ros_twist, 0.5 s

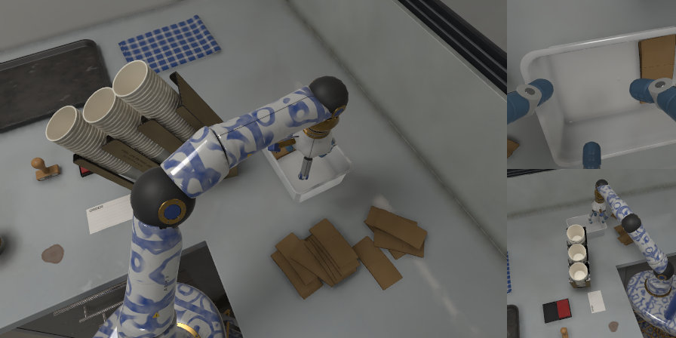R 571 -152 136, 11 8 -99, 98 16 12, 74, tips 0 -45 146, 39 23 147, -39 23 147. Base. Camera 114 -208 831, 48 20 -86, 35 -94 -3

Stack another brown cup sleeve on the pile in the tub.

twist: {linear: {x: -0.216, y: -0.130, z: -0.029}, angular: {x: -0.06, y: 0.23, z: -1.31}}
gripper: {position: 0.074}
thumb: {thumb_x: 0.000, thumb_y: 0.000, thumb_z: 0.000}
index: {index_x: 0.000, index_y: 0.000, index_z: 0.000}
middle: {middle_x: 0.000, middle_y: 0.000, middle_z: 0.000}
cmd_vel: {linear: {x: 0.000, y: 0.000}, angular: {z: 0.000}}
